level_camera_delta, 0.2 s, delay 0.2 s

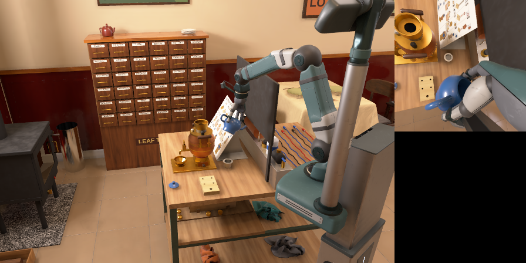R 166 628 1407, -39 81 -44, 47 59 66, 84, tips 16 -1 124, 21 99 126, 4 96 126. Base. Camera 974, 0 43 90, 100 1 0

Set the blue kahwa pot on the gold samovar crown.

R473497535513469505485t501513501i499495501m500497500 B500500500
